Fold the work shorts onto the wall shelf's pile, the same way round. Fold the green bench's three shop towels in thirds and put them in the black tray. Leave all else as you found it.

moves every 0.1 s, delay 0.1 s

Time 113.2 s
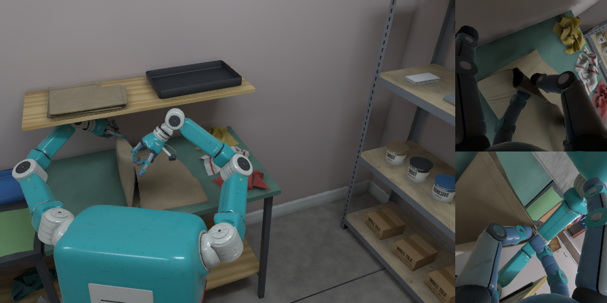C533 R419698538433570475434429475000t500492621i575500622m500505620r424500622e508705534 L374723637563555555541417536000t500508621i575500622m500495619r425500622e315714542

R529524509501500498500e525520497 L523501508500497500500
R528525509e523520496 L522505508
R528524508501500498500 L521508508500498501500
R528525508501500497500 L520511507499497501500
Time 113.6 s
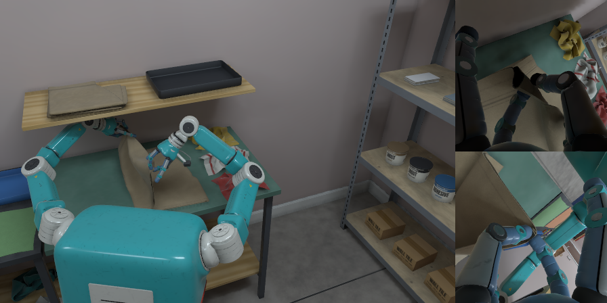C533 R432709542435572476433430475000t500492621i575500622m500505620r424500622e520712532 L384725641561555557540417538000t500508621i575500622m500495619r425500622e321714547

R527525508 L519513507499498501500
R527526508500500498500 L519513507499498502500
R528526508501500498500 L519515507498498502500
R527526507501499498500 L518515506498499502500
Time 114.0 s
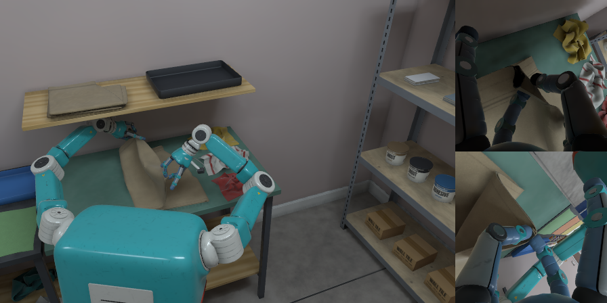C533 R444721546437574476431433474000t500492621i575500622m500505620r424500622e529721529 L392731644557558558541418541000t500508621i575500622m500495619r425500622e328715550

R526526508501500498500 L517517507498499502500
R526525508501500498500 L517515507498499502500
R524523507 L516514506498499502500
R521519505500500498500 L514511504498499502500
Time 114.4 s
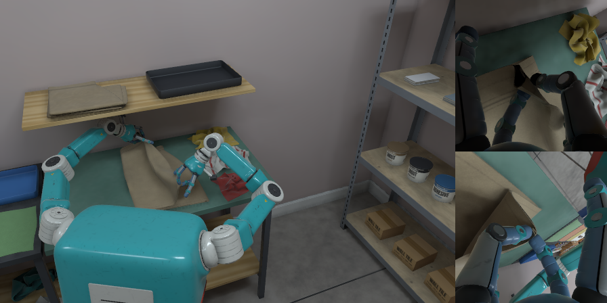C533 R457734550439575477430434473000t500492621i575500622m500505620r424500622e539730523 L400740648555562556543422545000t500508621i575500622m500495619r425500622e339717554

R516514504 L510508503
R511510502501500499500 L507505502500499501500
R505504501 L503503501
L501499500500500500500
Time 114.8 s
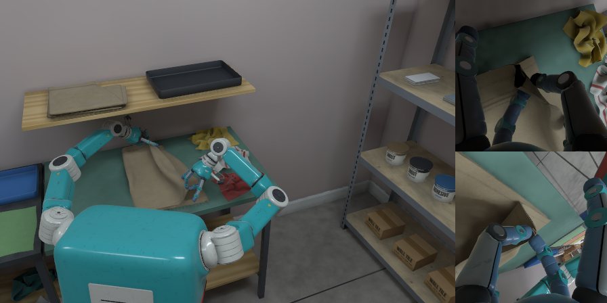C533 R462739552440577477428436473000t500492621i575500622m500505620r424500622e542732520 L404743649553563556544423546000t500508621i575500622m500495619r425500622e343718555

R500498499 L499498499
R500499499
hold
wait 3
R502501500500500499500 L502499500
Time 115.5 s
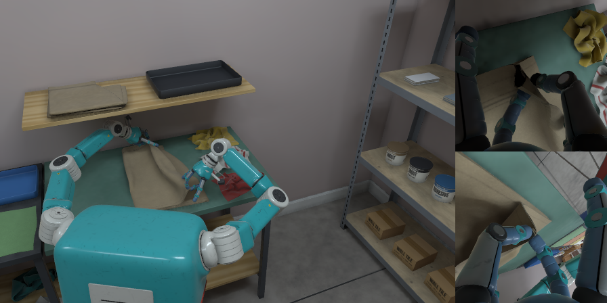C533 R462739552440577477428436473000t500492621i575500622m500505620r424500622e542732520 L404743649553563556544423546000t500508621i575500622m500495619r425500622e343718555

R505504500501500497500 L504501501
R508507501502500495500 L507502502499500501500
R510510502503500493500 L508503502
R511511503503500492500 L509503502
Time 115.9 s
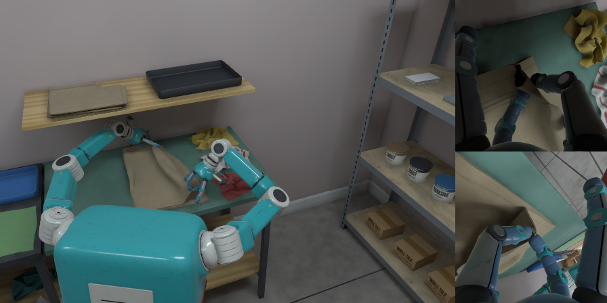C533 R464742552444580479425440472000t500492621i575500622m500505619r424500622e543732520 L406744650553564555544424547000t500508621i575500622m500495619r425500622e345718556

R511511502503500492500e504495498 L509504502500500501500
R509512502503500492500e504495498 L508504502499500501500
R508513502503500493500 L508505502
R507514501503500493500 L507506502
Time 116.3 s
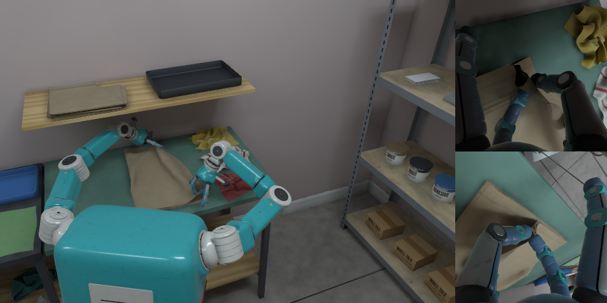C533 R469748554454587483419451469000t500492621i575500622m500505619r424500622e544730519 L409747651552566555545424547000t500508621i575500622m500495619r425500622e351718557

R506513501503500493500 L506506502
R505510500503500494500 L505505501
R504507500502500496500 L504503501
R502503500501500497500
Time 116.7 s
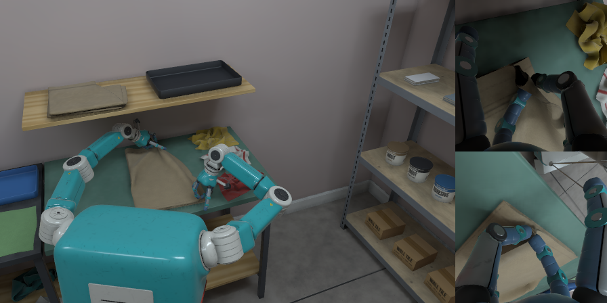C533 R472754555462592486415460467000t500492621i575500622m500505619r424500622e545730519 L412750652552566555545424547000t500508621i575500622m500495619r425500622e355720557

R500500499500500499500
hold
hold
hold
hold
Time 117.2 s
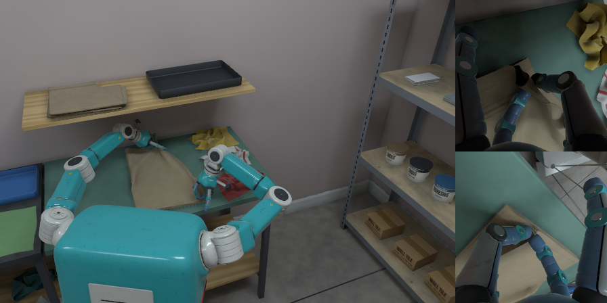C533 R472755555463592486414461467000t500492621i575500622m500505619r424500622e545731519 L412750652552566555545424547000t500508621i575500622m500495619r425500622e356720557

R504498500
R507499501t500511494m500486491 Lt500491494m500513492
R507499501t500510494 Lt500494497i505500497m500507496r495500497
R506498500i501500500m500487492 L500498499t500502500i514500492m500497501r488500494
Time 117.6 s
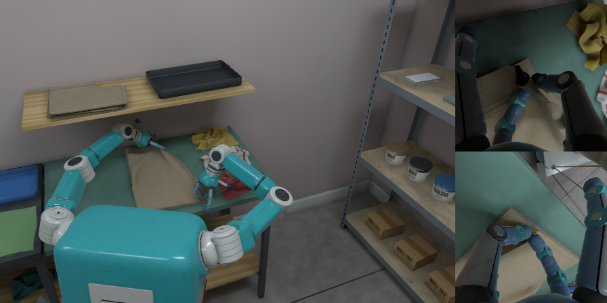C533 R474755555463592486414461467000t500492621i575500622m500505620r424500622e546730518 L412750652552566555545424547000t500509621i576500622m500495619r424500621e356720557

Rt500506496i506500497m500492495r495500497 L500497499t500509502i514500492m500487504r482500489
R502497499t500498500i514500492m500502501r487500493 L500496499t500508502i511500493m500488504r487500492
R502496500t500490502i515500491m500512503r485500491 L500495499t500512502i510500492m500483503r490500492
R502495501t500492502m500511503 L501494498t500505501i508500494m500493501r494500495
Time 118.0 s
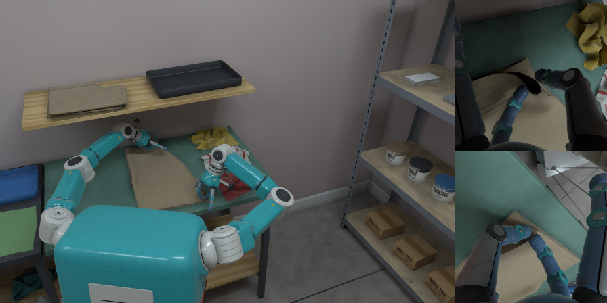C533 R475754555463592486414461467003t500490621i583500618m500507620r417500618e546730517 L412750652552565555545424547018t500516623i589500614m500485623r409500613e356720557

R503493501t500488502i509500493m500516503r490500492 L503492498501500499500t500506500m500493500
R505492501t500496501m500507502r492500494 L504490498502500498500
R506489501t500492500m500509500 L504486498503500497500t500504500m500496500
R507486502t500497500i503500497m500503500 L504483497504500497500t500503500m500496500
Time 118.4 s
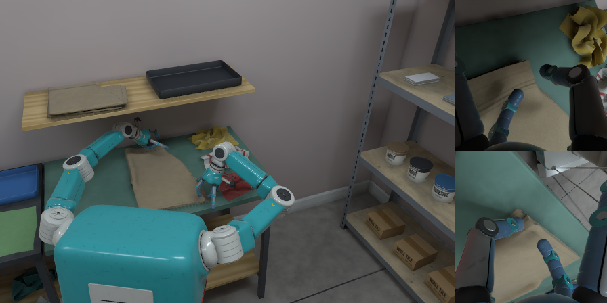C533 R478751556463592486414461467028t500479624i592500612m500521623r404500609e547728517 L414746652554563556543422546033t500523623i596500609m500477623r404500609e354719557

R506480503t500493500m500507500 L503481496503499497500
R504476503 L503481495502498498500
R502483501i502500498 L501487497t500501500
Ri502500498
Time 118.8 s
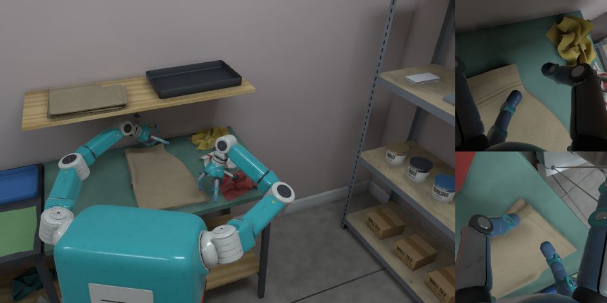C533 R480743558463592486414461467040t500473624i592500612m500527623r403500608e547724518 L415739651554559560540419544038t500525623i596500609m500474623r404500609e351716557

Ri502500498 L500499499
hold
R499498499
R498494502e498493502 L499498496499499500500
R496490505e496487504 L498497493498497501500
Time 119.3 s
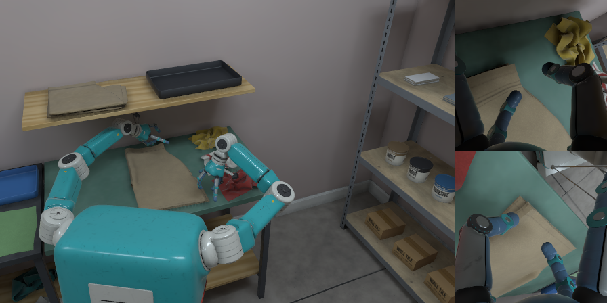C533 R479743558464592486414461467042t500472624i590500614m500527623r403500608e546723519 L415739650554560559540420545039t500526623i596500609m500474623r404500609e350716556

R494488507501498500500e494484505 L497496490497496503500
R493489508501496500500t500499500m500501500e491487507 L497496487496495504500
R493491509502493499500 L496497483494494504500
R492493509503490498500t500498500m500502500 L494497480493492504500
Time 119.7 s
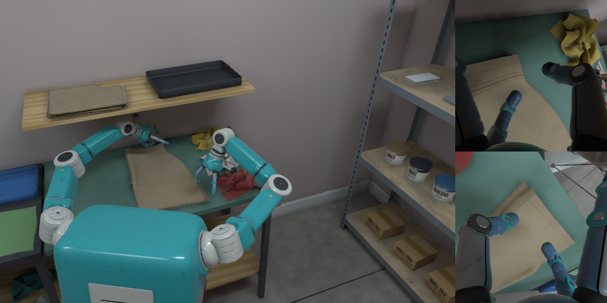C533 R477739562465593485416462461043t500472624i590500614m500528624r403500608e542718522 L413739645546566559540425552039t500526623i596500609m500474623r404500609e346713556

R492496509504487498500e486490509 L494495477492491505500
R492498509505485498500e488487507 L494496475491491505500t500501500
R492499509505484498500e486489508 L494497475491490505500e494484496
R492500509505484498500t500499500m500502500e485490508 L493499475491489504500t500502500m500498500
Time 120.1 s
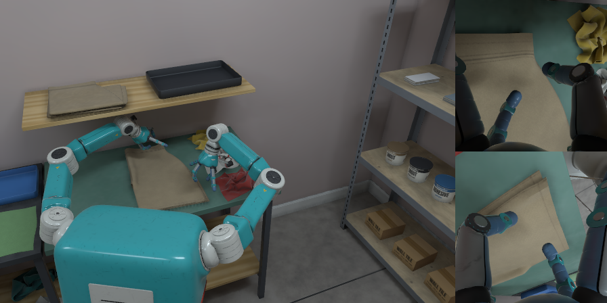C533 R473738566471594484425468442045t500470624i590500614m500529624r403500608e536713525 L410738635533576556536435567039t500526623i596500609m500474623r404500609e342706554

R492500509505484498500e484491508 L494499474490490503500
R492500509505483498500t500498500e485492507 L494501474489490502500t500502500m500497500
R492500509505484497500e483493508 L495502474489490502500
R492500509505484497500t500498500m500501500e483493507 L495502474490490502500t500502500m500498500
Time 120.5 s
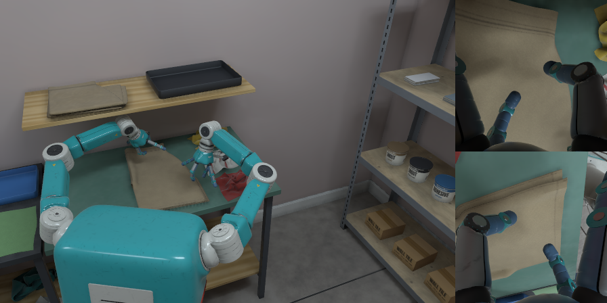C533 R470739570478596484439473425048t500469624i590500614m500531624r403500608e531710528 L407739625523584549528446579043t500528623i596500609m500472623r404500609e341703553

R492499509505483498500e485490505 L495500474490490501500m500498500
R492500509505484498500m500502500e485489505 L494502474489490501500t500502500m500498500
R492500509505484498500t500499500e485492505 L495503475489490501500t500502500m500498500
R492500509505484498500t500498500m500502500e486496504 L495501474490490501500t500503500m500498500
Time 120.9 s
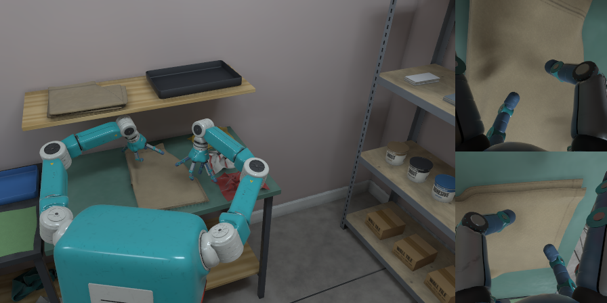C533 R467739574485598486459481411051t500468624i590500614m500532624r403500608e525706530 L405740614514591539516459590047t500530623i596500609m500470623r404500609e339700552

R492500509505484497500e484498505 L494501474490489501500t500502500m500498500
R492500509505484497500m500502500e483497505 L494501475490489502500t500502500m500497500
R492499508505483498500e485497504 L494502474489490502500m500498500
R492499508505483498500t500499500e486497503 L495502473489490501500t500502500m500497500
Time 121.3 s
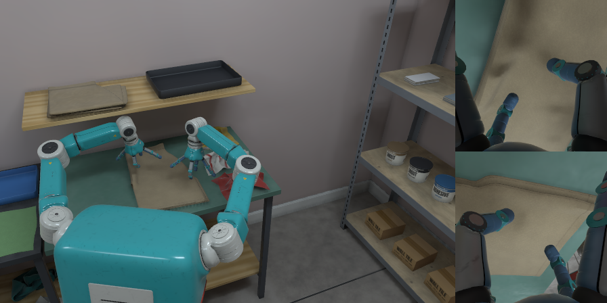C533 R464740579492599490482489402055t500466624i590500614m500534624r403500608e518705532 L402741603507596527501473596052t500533623i596500609m500467623r404500609e338699551

R493502509504484498500 L494504475490490501500t500502500m500498500
R493500509505484498500t500498500m500502500 L494502476490490501500t500503500m500498500
R493499507505485498500 L495500476491491501500t500502500
R493499507504487498500 L496501478492492501500m500498500
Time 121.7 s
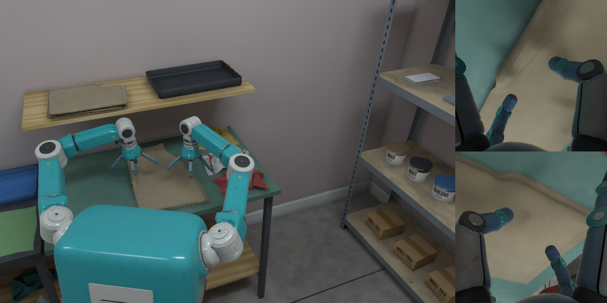C533 R461741583497600496509496401058t500464624i590500614m500536624r403500608e511704533 L399743590502599511485489598057t500536623i596500609m500465623r404500609e335698550

R494500506503489498500 L496502483492493501500t500501500
R495499505503490498500 L497502485493494501500
R496499503503493499500 L497500488495495501500
R497499502502495500500 L498499492497497500500
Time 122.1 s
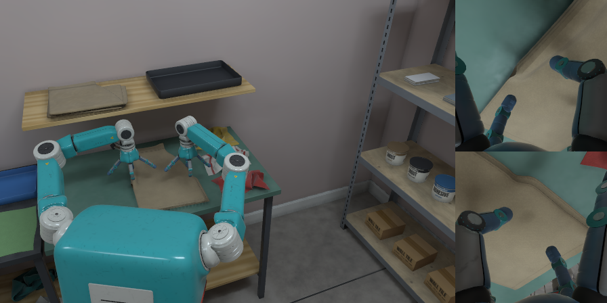C533 R458741586500600500524500403059t500464624i590500614m500536624r403500608e507703534 L398745584500600501476499597060t500536623i596500609m500464623r404500609e334698550

L499499495498498500500
hold
hold
hold
R501498499
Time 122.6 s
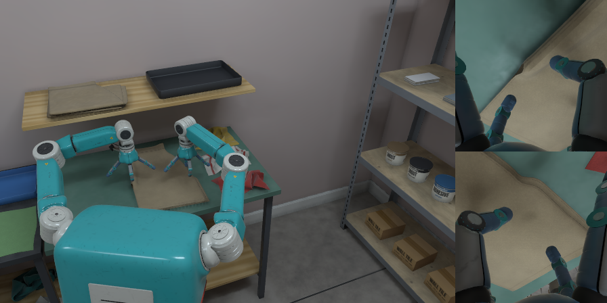C533 R458741586500600500526500403059t500464624i590500614m500536624r403500608e507703534 L398745583500600500474500597060t500536623i596500609m500464623r404500609e334698550

L501499500 B500500502
R502499498 L502499499501501500500 B501500504
R502499497 L502498499 B501500507
R502499497 L502498498 B501500509
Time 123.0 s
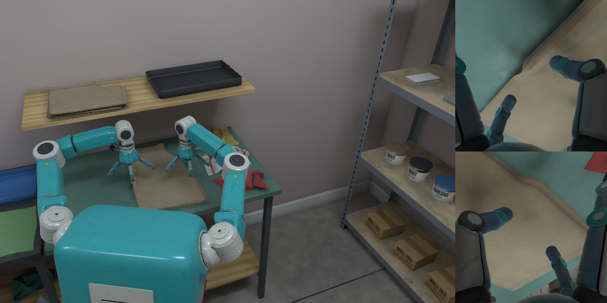C533 R458741587500600500526500404059t500464624i590500614m500536624r403500608e508703535 L397745583500600500474500597060t500536623i596500609m500464623r404500609e334698550

R503498496500501500500 L503498497500501500500 B502500511
R505498496500502500500 L505499498 B502501512
R507499496500502500500 L507499499500502500500 B502501514
R509498494500502500500 L509498499500502500500 B502502515
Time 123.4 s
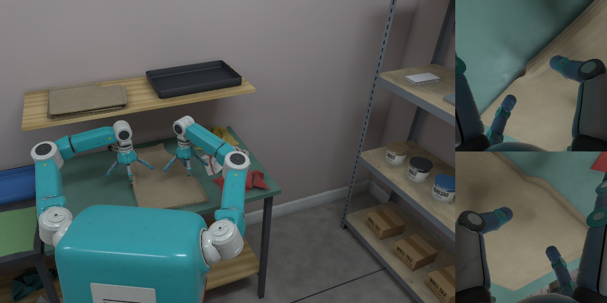C533 R456741587500600500527500404059t500464624i590500614m500536624r403500608e508704537 L396745582500600500473500596060t500536623i596500609m500464623r404500609e333698548

R511498493500502500500 L510498500500502500500 B503503516
R512499493500503500500 L511499499500503500500 B503503517
R513499493500503499500 L513499499500504500500 B503504517
R515498492500504499500 L515498499500504500500 B503505518
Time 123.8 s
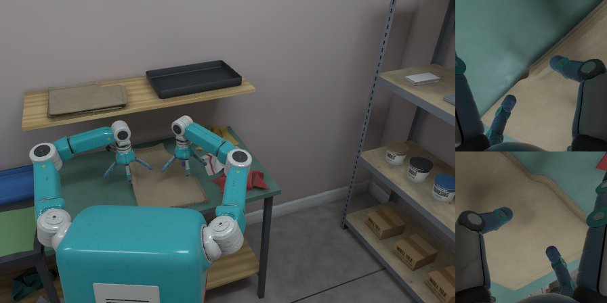C533 R455741587500600500529500404059t500464624i590500614m500536624r403500608e510704541 L394745582500600500472500596060t500536623i596500609m500464623r404500609e332698546

R515498491500504500500e520498495 L515498500500504500500 B504506519
R516499491500504500500 L515499500500504500500 B504507519
R517499491500504500500 L517499500500504500500 B503508518
R520499490500504500500 L519499500500504500500 B503509519
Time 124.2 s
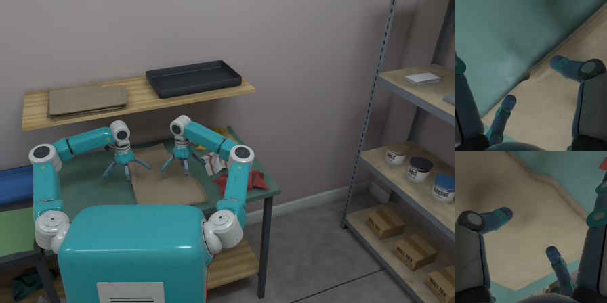C533 R454741588500600500529500404059t500464624i590500614m500536624r403500608e514704549 L394745582500600500471500596060t500536623i596500609m500464623r404500609e334699544

R519498490500504500500 L518498499501504500500 B503510521
R518499491499505500500 L517499500500504500500 B502511520
R520499490499505500500 L519499500500505500500 B501512520
R520498489500505500500 L519498499500505500500 B501513521
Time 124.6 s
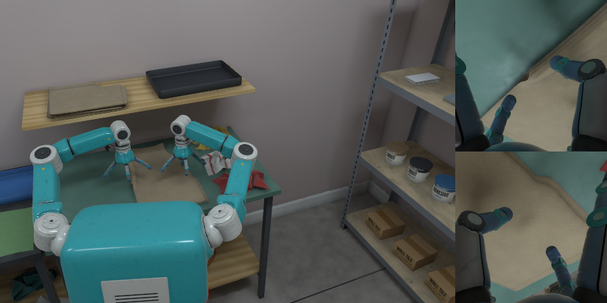C533 R454741588500600500529500404059t500464624i590500614m500536624r403500608e517705555 L394745582500600500471500596060t500536623i596500609m500464623r404500609e335699542

R518498490500504500500 L517498499500505499500 B501514522
R517498491500504500500 L517499500500504499500 B501516521
R519499490500505500500 L519499500501504500500 B500517520
R520499489500505500500 L519498499501505500500 B500518519
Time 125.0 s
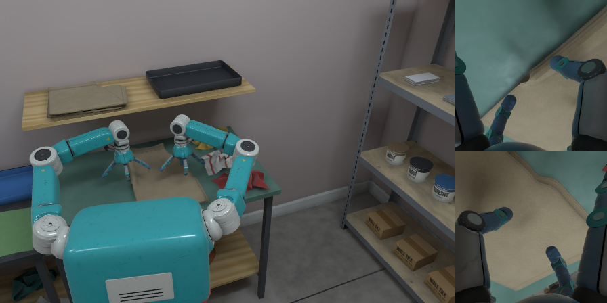C533 R453741589500600500530500405059t500464624i590500614m500536624r403500608e520705562 L393745583500600500470500595060t500536623i596500609m500464623r404500609e336699539

R521498489500505500500 L519498499500505500500 B500519520
R517498491500504500500 L517499501500504500500 B500520517
R519499491500504500500e518497493 L518499500500505500500 B500521516
R518498490500504500500e518496493 L517498499500505500500 B499522516
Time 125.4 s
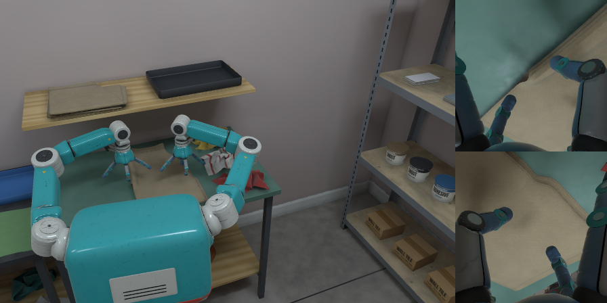C533 R454741589500600501530501405059t500464624i590500614m500536624r403500608e521705566 L393745583500600500470500595060t500536623i596500609m500464623r404500609e337699538

R516498491500504500500e516497493 L515498500500504500500 B499523514
R516499492500504500500 L515498499500503500500 B499524517
R512499493499503500500 L512499500500503500500 B499525514
R512499493499503500500 L512499500500503500500 B499525514
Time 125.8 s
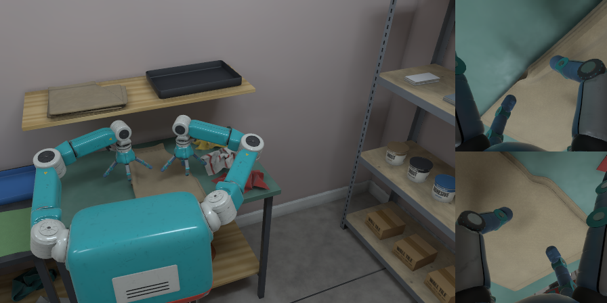C533 R455741588500600501529501404059t500464624i590500614m500536624r403500608e524704569 L394745583500600499471501596060t500536623i596500609m500464623r404500609e340699536

R512498493500503500500 L511498499501503500500 B499526513
R510498494500503500500 L510498499501502500500 B499527512
R509498495 L509499499500502500500 B499527510
R508499496500502500500 L508499500500502500500 B499528508
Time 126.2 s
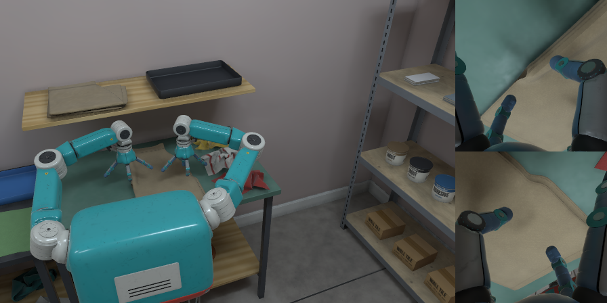C533 R455741587500600500528500404059t500464624i590500614m500536624r403500608e525704571 L395745582500600500472500596060t500536623i596500609m500464623r404500609e341698535

R507499496 L507499500500502500500 B499528507
R505498496500501500500 L505498499 B499528506
R504498497500501499500 L503498499500501500500
R504499498 L503498500
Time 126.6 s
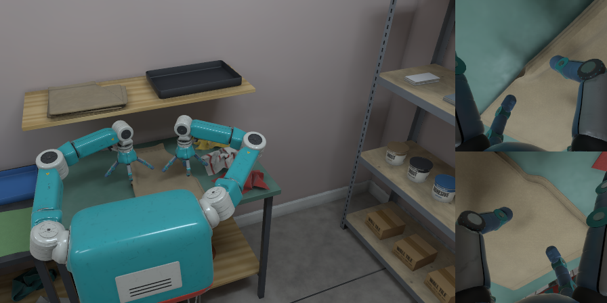C533 R456741587500600500527500404059t500464624i590500614m500536624r403500608e526703572 L396745583500600500473500596060t500536623i596500609m500464623r404500609e342699535

R503499499500501500500 L503499500500501500500
R502499500 L502499500
hold
hold
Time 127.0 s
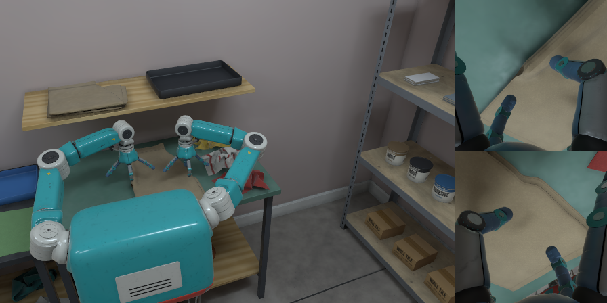C533 R457741587500600500526500404059t500464624i590500614m500536624r403500608e527703571 L397745583500600500474500597060t500536623i596500609m500464623r404500609e344699535

R499501503 L502500500 B500500500
R498503507 L504502502
R496507512 L506505504
R496508515 L508506503
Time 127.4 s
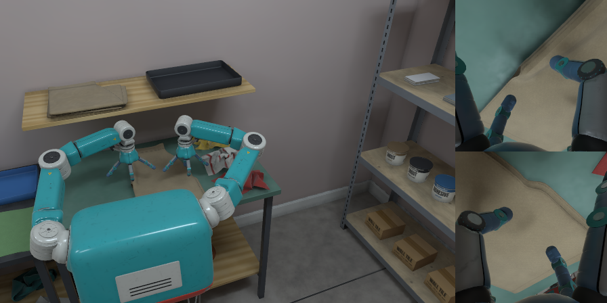C533 R457743590500600500526500404059t500464624i590500614m500536624r403500608e526704572 L398746584500600500474500596060t500536623i596500609m500464623r404500609e344699536

R496508518 L507508504
R495509518 L505510504
R495511515 L504510502
R496512511 L503510501
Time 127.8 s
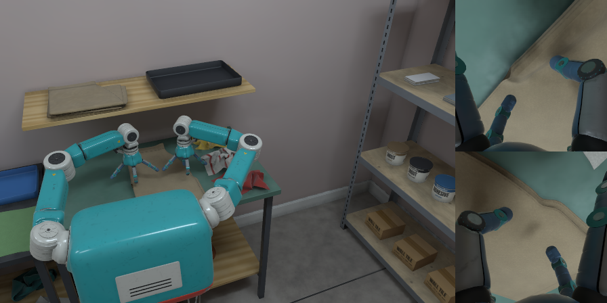C533 R454747597500600500526500404059t500464624i590500614m500536624r403500608e523707574 L401750586500600500474500597060t500536623i596500609m500464623r404500609e348701537

R498515507501501500500 L502511500
R499517503 L501511500
R500515501 L500509499
R500510500 L500506499
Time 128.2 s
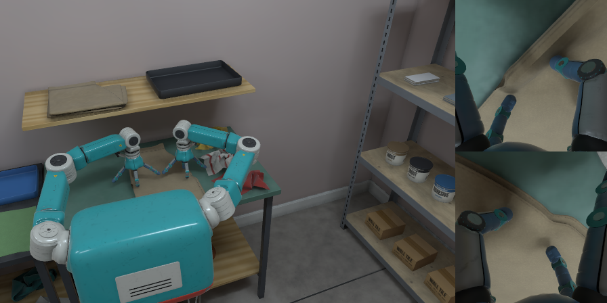C533 R454755600500600500526500403059t500464624i590500614m500536624r403500608e522711575 L401756586500600500474500597060t500536623i596500609m500464623r404500609e348705537

R500506499 L500504499
R501504498 L500503499
R501503499m500500499 L500502499
R500504499 L500502500
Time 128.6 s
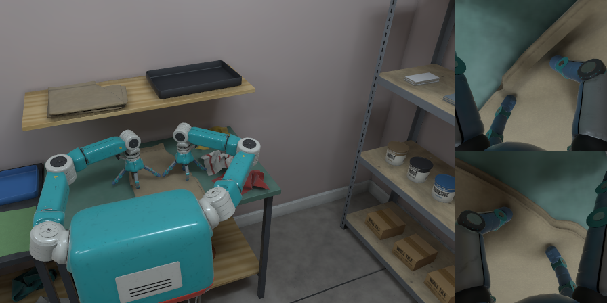C533 R454757600500600500526500403059t500463624i590500614m500536623r403500608e522712575 L401758586500600500474500597060t500537623i596500609m500464623r404500609e348705537

Rt500500499m500501500
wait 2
Rm500501501
Ri506500495m500500501
Rt500504500i505500496m500494500r501500501 L500501500m500499500
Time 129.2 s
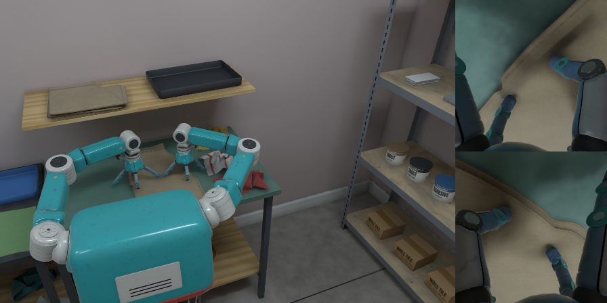C533 R454757600500600500526500403059t500463623i591500613m500536622r403500608e522712575 L401758586500600500474500597060t500536623i596500609m500464623r404500609e348706537

Rt500508499i502500498m500489498r504500503
R500502500t500509498i497500503m500487497r506500505 Lt500501500
Rt500507499i494500505m500490499
Ri495500504m500496500r505500504 L501501499
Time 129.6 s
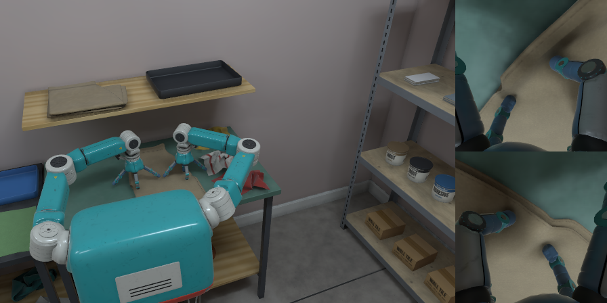C533 R453757600500600501526501403043t500470621i591500613m500526620r408500612e522713575 L401758586500600500474500597060t500536623i596500609m500463623r404500609e348706537

Rt500502501i495500503m500500501r505500504
Rt500501501i499500500m500501501r505500504
Rt500500501i502500499r503500502 Lt500498500m500502501
Rt500499501i505500497m500503502r499500499 Lt500492498i499500501m500511498r501500501
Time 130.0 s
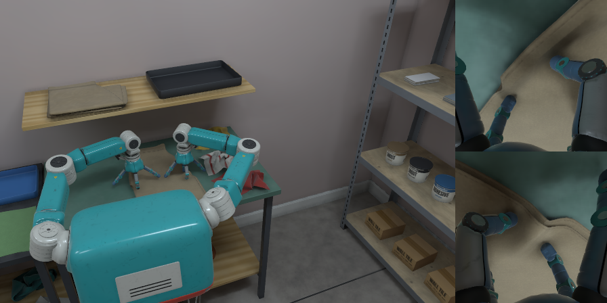C533 R453757600500600501526501403042t500471622i587500616m500526621r412500616e522713575 L401758586500600500474500597060t500537623i596500609m500463623r404500609e348706537

Rt500497501i507500495m500506502r494500495 Lt500484495i496500503m500522493r505500504
Rt500495501i506500495m500508502r491500493 L500501500t500479492i495500504m500530488
Lt500486496i495500504m500519493r505500504
Rt500494501i503500497m500509502 Lt500495500i495500504m500506500r505500504
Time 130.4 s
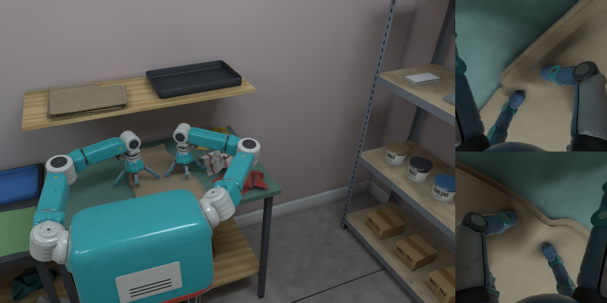C533 R453757600500600501526501403045t500469622i594500611m500528622r410500614e522713575 L401759586500600500474500597021t500520618i592500612m500485616r408500612e348706537

Ri503500497m500509502 Lt500501503i495500504m500495505r505500504
Rt500495501m500509502r497500497 Lt500503504i494500504m500493506r506500504
Rt500498500m500504501 Lm500494504
Rt500505499i502500498m500493499r499500499 Lt500503502i499500500m500493503r501500500
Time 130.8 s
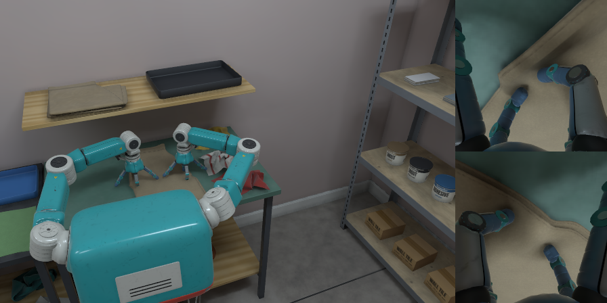C533 R453757600500600501526501403053t500466623i594500611m500532622r406500611e522712575 L401759586500600500474500597022t500519620i586500617m500484620r415500617e348706537

Rt500513496i499500500m500482495r501500501 Lt500520504i510500492m500496502r489500492
R501502499t500520493i497500503m500473489r503500502 Lt500512501i508500494m500520501r492500494
Rt500519493i495500504m500474489r505500504 Lt500507500i503500498m500530498r497500498
Rt500513496i495500503m500484494r506500504 Li501500500m500521499r501500501
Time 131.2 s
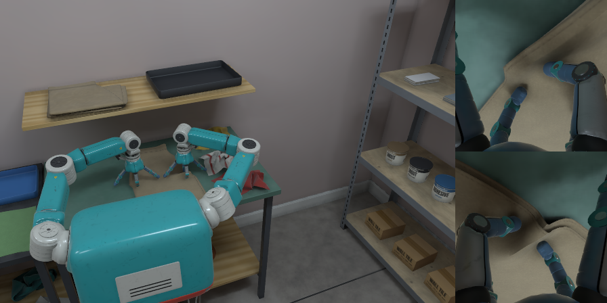C533 R454758600500600500526500403021t500480618i591500613m500514617r409500613e522713575 L401758586500600500474500597028t500529622i592500612m500488623r407500611e348706537

Rt500503501i496500503m500498502r505500504 Lt500500501i502500499m500491502r499500499
Rt500498504i496500503m500505506r506500504 Li504500496m500473500
Ri494500504m500506505r506500504 Lm500470501
Rt500500502i498500501m500504504r502500502 Lt500501501m500468499r496500497
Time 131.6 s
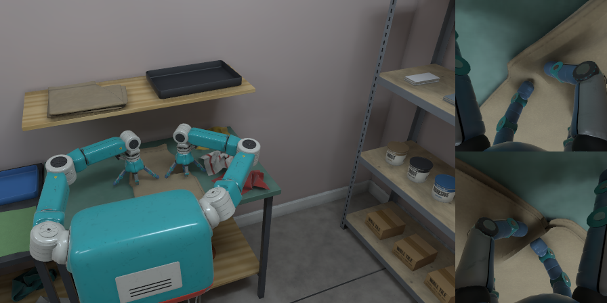C533 R454758600500600500526500403011t500485619i586500617m500509617r414500617e522713575 L401758586500600500474500597024t500528622i594500610m500491622r410500614e348706537

Rt500501502i502500499m500502503 Li502500498m500474498
Rm500501503r497500498 Li502500498m500479498
Ri502500498m500502503r496500497 Li504500497m500492500r496500496
Rt500497501i503500498m500505502r493500495 Lt500494498i503500498m500512499r498500498
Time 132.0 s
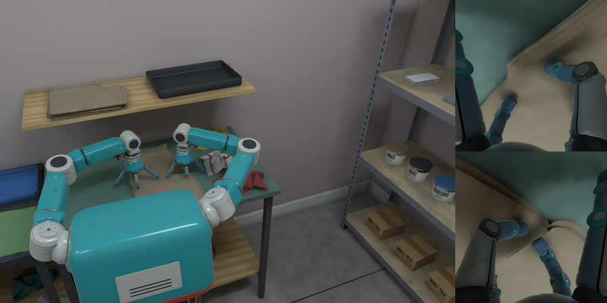C533 R453757600500600501526501403012t500486621i586500617m500511620r416500618e522713575 L401758586500600500474500597052t500528623i592500612m500463620r407500611e348706537

Rt500491502i506500495m500511502r494500496 Lt500486495i500500499m500528495r501500501
Rt500488502i509500493m500514502r490500492 Lt500481492i496500503m500534489r503500503
Rt500488502i505500496m500514502r493500494 Li495500504r505500504
Rt500489502i504500496m500513502r494500494 Lt500491497i495500504m500514495r505500504
